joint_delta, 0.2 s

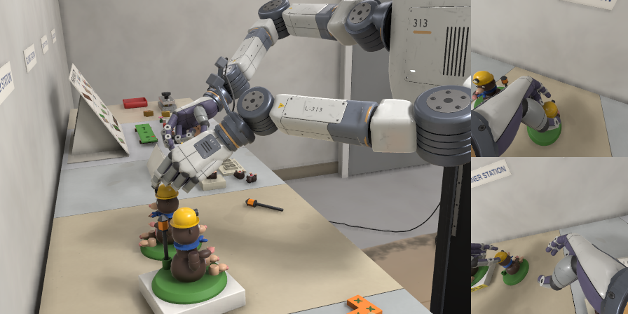R joints 37 95 -64 120 10 -21 143, 515 -389 155, 49 59 -64, 77 -64 0, 54, tips 15 12 124, 24 81 125, 7 82 125, -10 40 66, -22 39 60. L joints 69 -5 -82 68 22 -53 117, 648 -234 144, 19 -68 -71, -96 -26 0, 31, tips 15 -15 125, 15 -79 125, 6 -44 74, -10 -41 65, -21 -39 59. Torso joints 675. Base. Camera 1062 562 470, -56 -77 -31, -80 60 -4

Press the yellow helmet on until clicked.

R500499499500498500502501t500499500i500500500m500500500r500500500l500500500 L530509462544517475548501t500501500i500500500m500500500r500501501l500500501 B500500500
